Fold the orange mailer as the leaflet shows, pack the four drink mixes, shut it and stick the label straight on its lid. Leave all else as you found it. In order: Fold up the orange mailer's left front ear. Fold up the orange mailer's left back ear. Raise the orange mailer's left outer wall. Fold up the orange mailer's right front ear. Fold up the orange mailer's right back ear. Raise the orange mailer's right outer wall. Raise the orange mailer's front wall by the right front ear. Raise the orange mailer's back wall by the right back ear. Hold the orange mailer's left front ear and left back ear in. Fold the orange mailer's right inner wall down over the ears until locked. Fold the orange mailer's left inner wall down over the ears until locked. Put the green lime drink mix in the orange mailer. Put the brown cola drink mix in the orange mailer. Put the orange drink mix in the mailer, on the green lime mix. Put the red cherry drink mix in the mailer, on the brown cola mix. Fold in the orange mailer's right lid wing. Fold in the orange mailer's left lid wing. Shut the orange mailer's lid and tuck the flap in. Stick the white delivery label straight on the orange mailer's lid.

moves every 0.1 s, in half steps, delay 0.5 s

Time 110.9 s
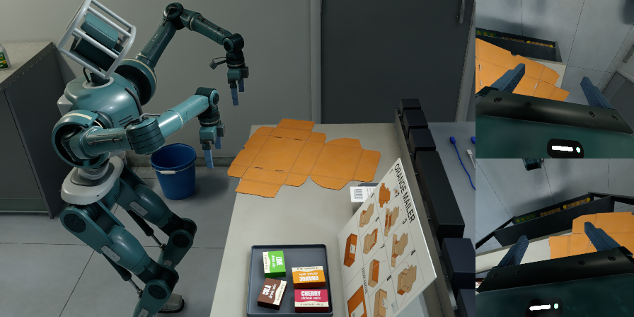C532 R466723610500600500519500598110e430661545 L488714702500600501519499598110e432643749

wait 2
L499498504500498500500
L499498512500496500500
L499496519501494498500
L498494526500492497500e482500514
L496492532500490497500e475498517
L493492537498486499500e473502520
L492494541498484499500e471506523
L490494545497484498500e465508527
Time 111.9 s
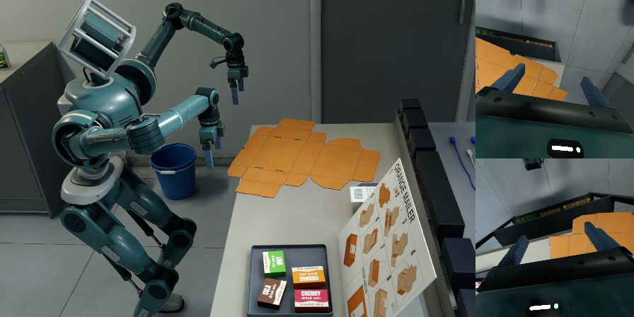C532 R466723610500600500519500598110e430661545 L488714703500600501517499599110e431644750

L487496548497482498500e461512529
L484498548497482498500e460516530
L482502549496482499500e460520530
L480506545493480500500e459526532
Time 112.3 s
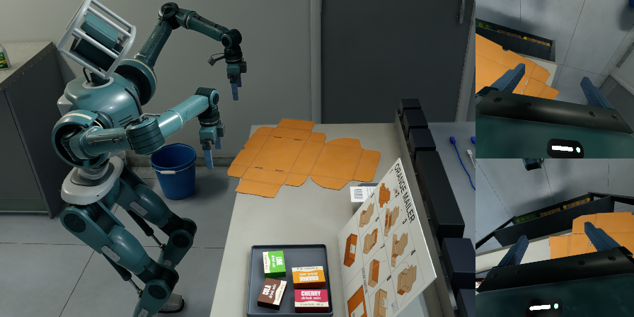C532 R466724610500600500519500598110e430661545 L486712710501600500508500600110e427644754

L476510539492480501500e461532533
L475514534489482502500e462538532
L475520527488484503500e466544530
L475526517488484503500e473550527
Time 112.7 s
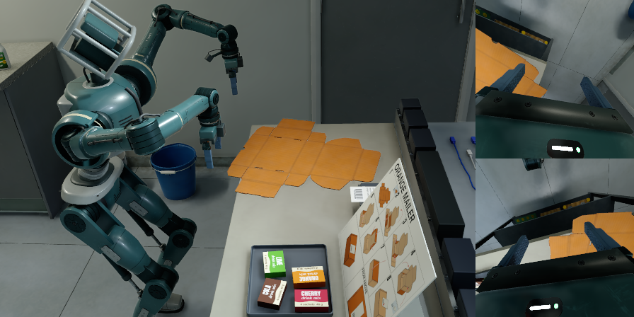C532 R466724610500600500519500598110e430661545 L483712720504600498496502600110e419647760

L478528506486486505500e477552525
L481530496485490504500e485556521
L482532484484494505500e491560518
L483532473485498507500e499560514
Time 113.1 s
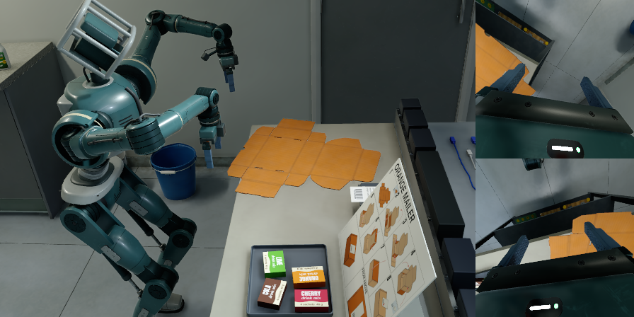C532 R466724610500600500519500598110e430661545 L478714728504599490481510598110e410654767

L487530463486500505500e511562508
L490528456486504505500e518566506
L492524447488508506500e527558500
L494520441489510505500e535548496
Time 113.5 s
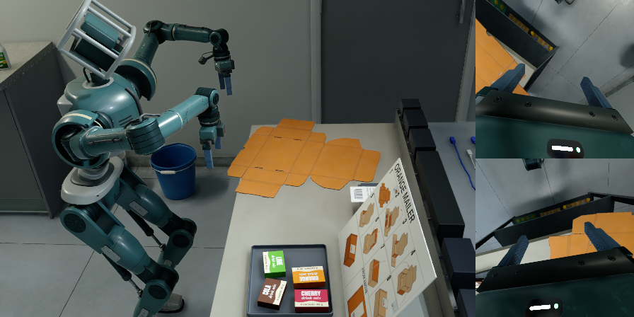C532 R466723610500600500519500598110e430661545 L474720729503598480472520594110e405665772

L493516435492512504500e538546493
Re498498499 L494510434496514502500e545540486
L494504434497516500500e549528484
L495500432500518500500e554520480
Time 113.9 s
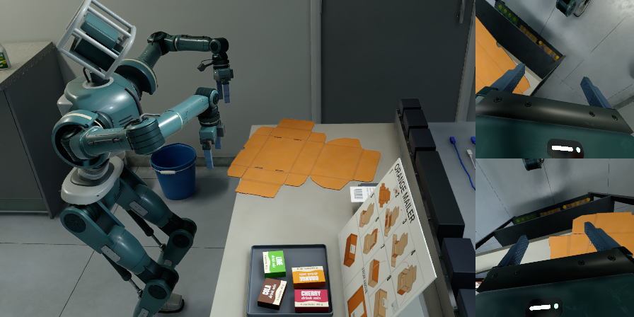C532 R466724610500600500519500598110e430661545 L471727721498595470473529592110e406678774

L494498434503520500500e557510477
L493496442507518498500e552504476
L493494448508518496500e551494475
L493492455511518495500e549488474
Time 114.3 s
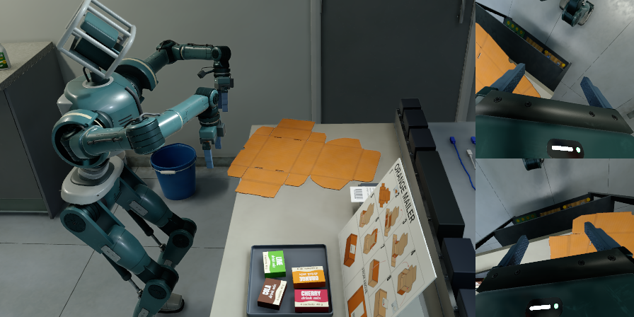C532 R466724610500600500519500598110e430661545 L470730708493594466480533592110e414688773

L494490461512516494500e546480474
L493490465512514494500e541476475
L494490471513514492500e538476476
Re500494500 L497492478513514492500e533472475
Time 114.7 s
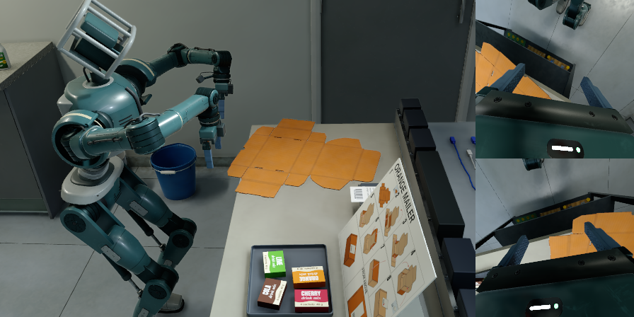C532 R466723610500600500519500598110e430661545 L469729694489595470493530595110e426691768

L497494483513512492500e525472479
L497492488513508492500e521474481
L497490490513508492500e520472480
L499492494513506492500e517472480
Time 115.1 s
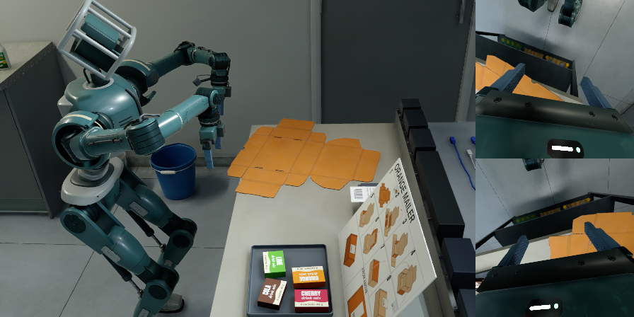C532 R466723610500600500519500598110e430662545 L467727686490597479506521598110e436687762

L501494496512504494500e513476485
L500494497508504496500
L500496497505504496500e505484494
L500498500505502496500
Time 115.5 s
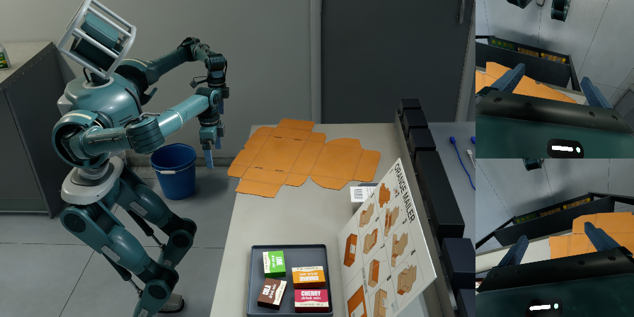C532 R466723610500600500519500598110e430661545 L467726682495599490514510598110e442681757

L500498500
hold
hold
R488496476500500500460 L500500500500500500460
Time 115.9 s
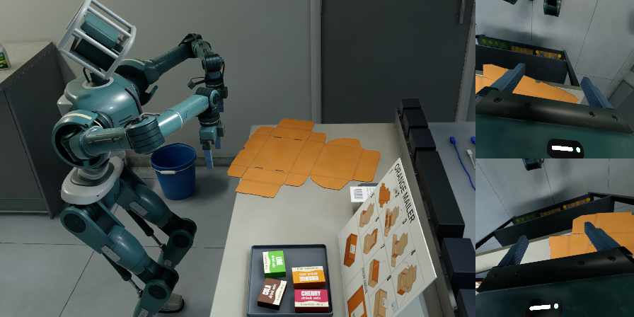C532 R466723610500600500519500598110e430661545 L467724681499600498518502598110e445676754

R475490449500500500460 L500500500500500500460
R463486426500500500460 L501500498500500500460
R455484412500500500460 L500500500500500500460
R451482404500500500460 L500500500500500500460
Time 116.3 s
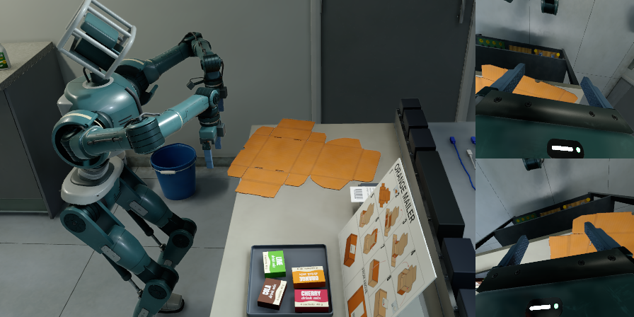C532 R466724610500600500519500598110e430661545 L467724682500600500519500598110e445675753

R453482406500500500460 L498500499500500500460
R459486420499500502460 L500500500500500500460
R468490439499500502460e442506465 L500500500500500500460
R482492467499500502460 L502500501500500500460
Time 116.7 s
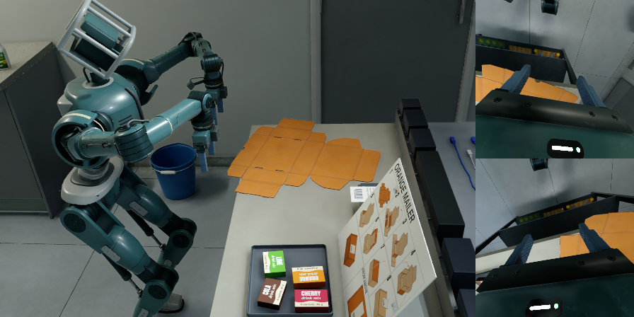C532 R460721599500600500519500598086e424661537 L467724681500600500519500598086e445675753

R494496488499500502460 L500500500500500500460
R501500498499500502464 L500500500500500500464
hold
L500500500
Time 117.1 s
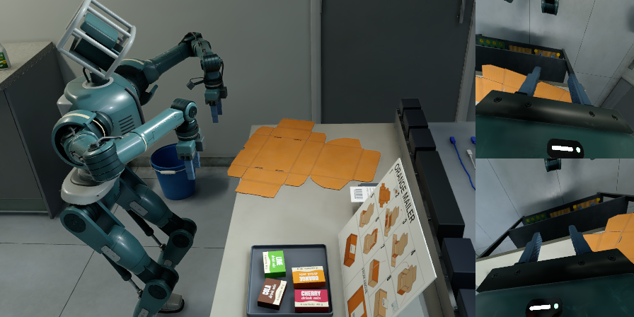C532 R451718581500600500519500598050e407664522 L467724681500600500519500598050e445675753

hold
B507499502
B521497505
R503502500 B537495509
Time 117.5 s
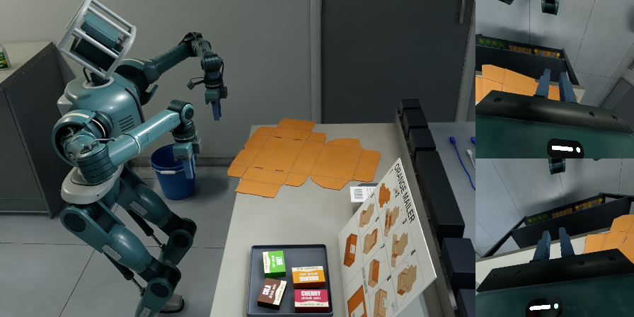C532 R450717578499600500519500598014e403664519 L467724681500600500519500598014e445675753

R504504498500500500500 B549493512
B555492514
B556492514
B550493512
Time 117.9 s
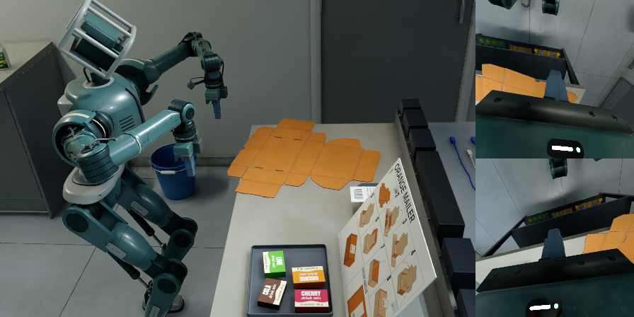C532 R451717578499600500519501598000e404664519 L468724681500600500519500598000e446675753

B540495509
B525497506
B510499503
hold
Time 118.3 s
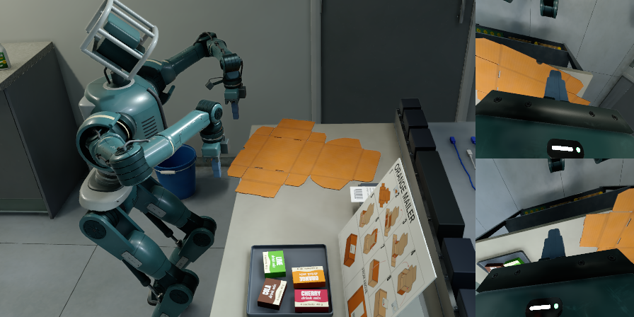C532 R474717574500600499515501599000e425664514 L487724678500600500515500599000e460675749

hold
hold
hold
hold
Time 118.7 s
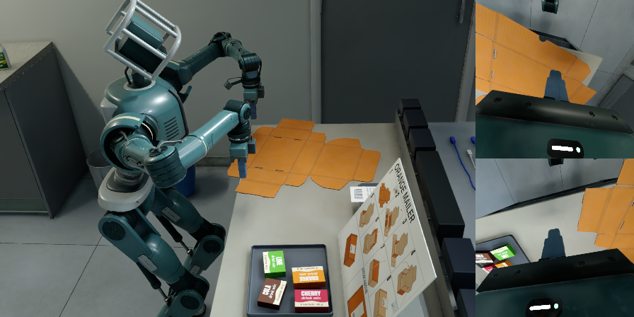C532 R490718572499600500513501599000e446664510 L501724676500600500513500599000e474675746

R503502502 L502502504
R519514514500504500500 L512512521500504500500
R538526530500508500500 L526524542500510500500
R558538545500512500500 L540534564500516500500
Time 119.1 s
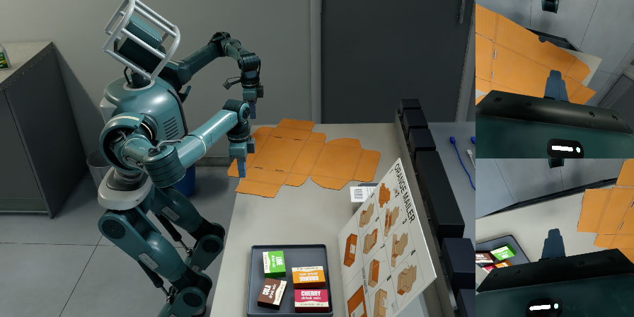C532 R489717572499600499512501599000e446664511 L500724676500600500513500599000e474675747

R570546554500516500500 L549540578500518500500
R575552557500516500500 L551544582500518500500
R576554558501516498500 L550546584501520498500
R576554558501516498500e563518566 L548546580501518498500
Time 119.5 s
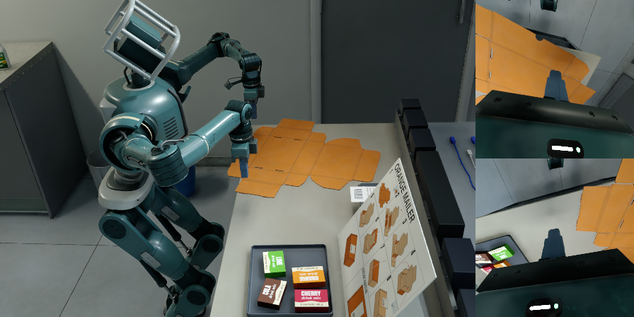C532 R492719574500600500515500599000e448664512 L502726679500600500515500599000e473676748

R575552557501516498500e558520570 L544546569501516498500
R563554549501514498500 L528546543501510498500
R548554536501512498500 L511542518500504500500
R529542519 L502524504500502500500
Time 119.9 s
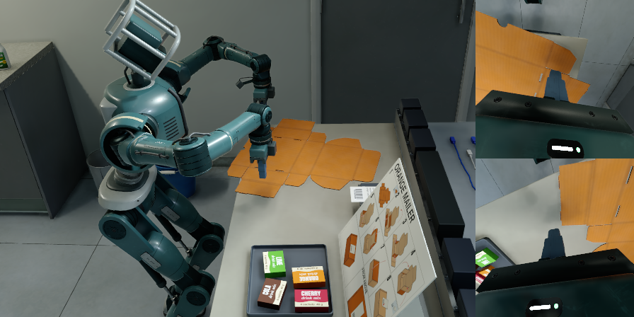C532 R507729585499600499525501597000e463666522 L512734696499600499527501596000e466681754

R510530507
hold
R500504500
R501500498
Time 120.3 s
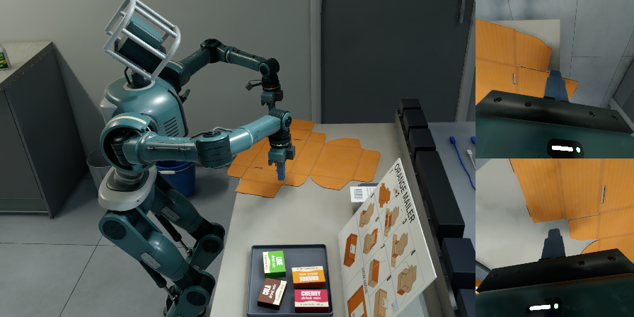C532 R521741596499600500535500594000e475671536 L519744708500600500537500593000e462684756

hold
R498502499 L501502498
R498510499 L501510498
R501518498 L501518498e502498497
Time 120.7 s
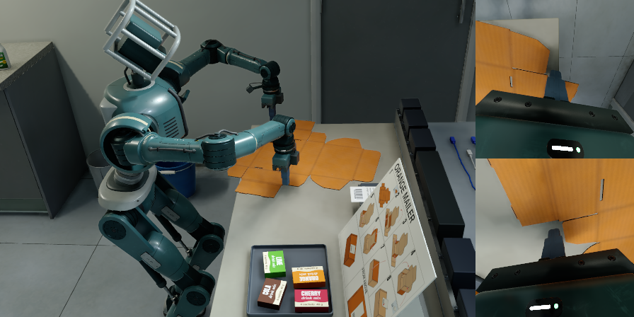C532 R523746598500600500537500593000e478675540 L519746708500600500537500593000e462685756

R501526498 L500524497e504500498
R500526500 L501526496e505502496
R500520500 L500522497
R502514501 L501512498
L501514498
hold
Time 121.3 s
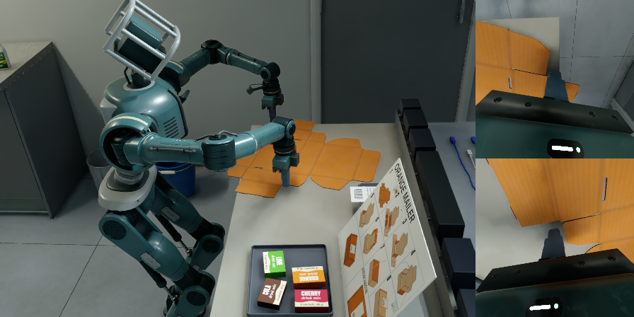C532 R523748598500600500537500593000e478676540 L519748708500600500537500593000e462685756

hold
R499512504 L501510496
R498510509 L502506491
R498506509500498500500 L501504486500498500500
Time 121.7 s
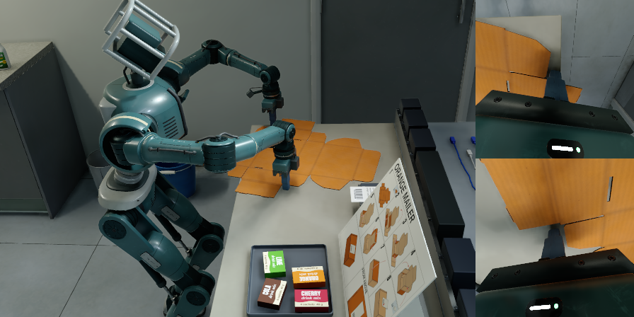C532 R523751598500600500537500593000e478677540 L519751707500600500537500593000e463685756

R504502505500496500500 L498502476498496499500
R518502486502490501500 L487502461497490500500
R534502460503484500500 L477502446497484500500
R541502444501482498500 L473502435500482500500
R543502442500482500500 L471502431500482500500
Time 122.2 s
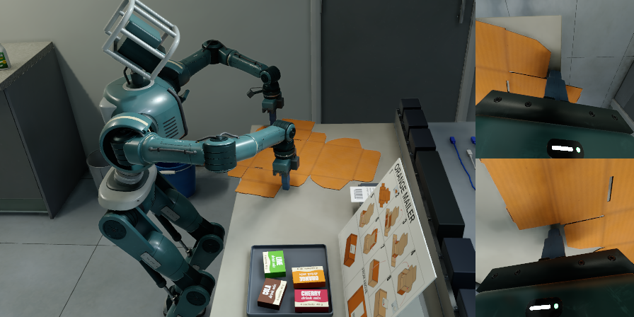C532 R523751598500600499537501593000e478677541 L519751707500600501537499593000e463685755

R541502444500482500500 L473502433500480500500
R542502446500482500500 L473502433497480500500e532496476
R532502456500486500500 L477502446497486500500
R524500471498490499500 L484502468499490502500
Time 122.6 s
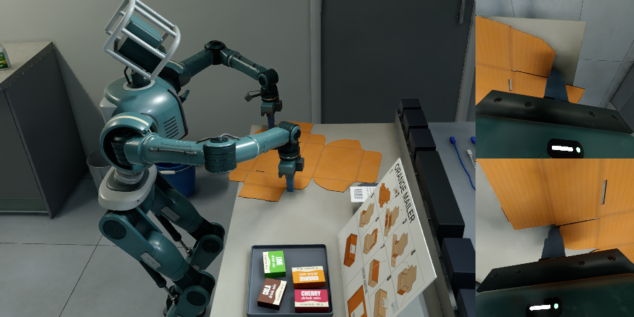C532 R528751593500600500529500596000e478678540 L516751699500600500529500596000e466685754

R517494480 L487502491
R512486487500498500500 L489502502
R505472494 L492502507
R500464500
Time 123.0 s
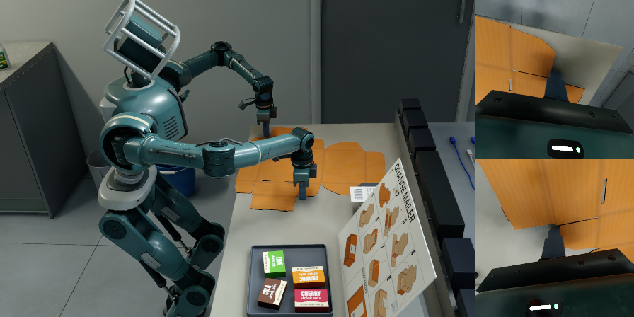C532 R536751582500600500516500599000e477680538 L511751685500600500516500599000e472685749

R499476502 L499502504
hold
R500500500
hold
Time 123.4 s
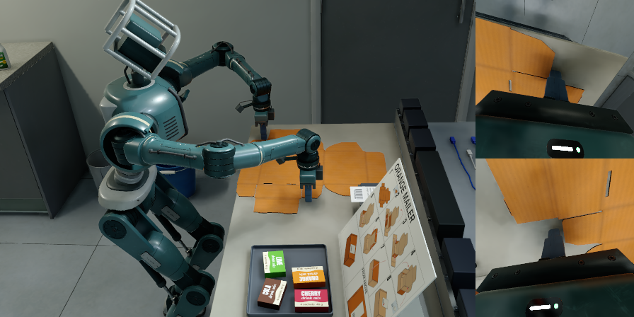C532 R539749578500600500513500599000e477680538 L508751683500600500513500599000e474685748

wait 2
R489500522500500500540 L495502504
R475500544500500500540 L490502507
R463498564500500500540 L486502509
R456498577500500500540 L486502509
R453500584500500500540e509484524 L489502505
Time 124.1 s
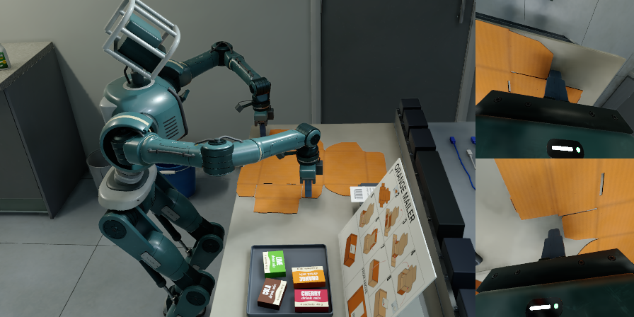C532 R539745578500600500513500599000e477678538 L508751683500600500513500599000e473685749

R452500586500500500540e511488528 L496502502500500500500
R451498583500500500540e512488531
R451500583500500500533
R452500582
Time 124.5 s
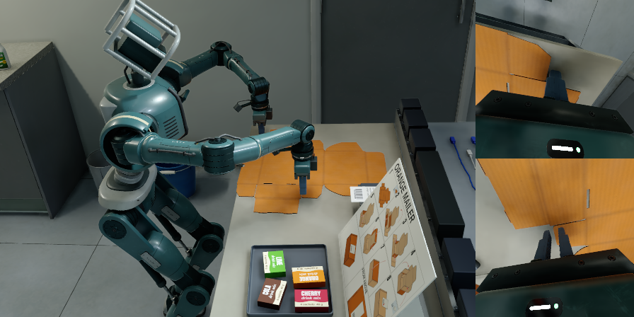C532 R535744586500600500513500599020e477677539 L507751684500600500513500599000e472685750

R456504577
R469516556502504501500
R481528533
R492534511500504500500
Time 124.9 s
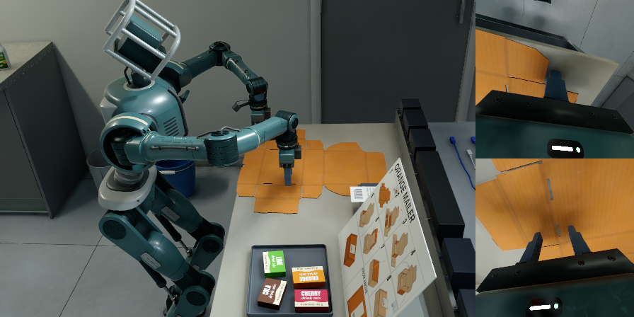C532 R524744603500600500513500599056e480674545 L505751685500600500513500599000e471686750

R496532505
R500524500
R500524500 L500502500
R500526500
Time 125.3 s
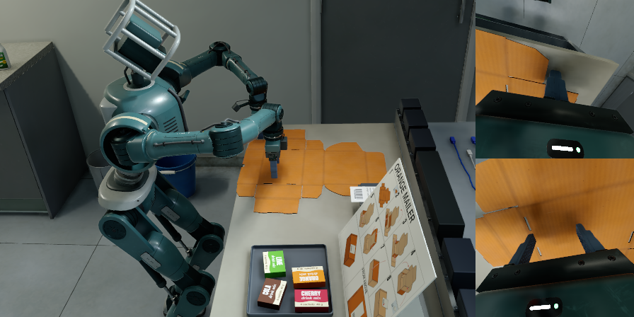C532 R515746619500600500514500599080e483674553 L505751685500600500513500599000e471686750

hold
hold
L502502494500502500500
L499502487
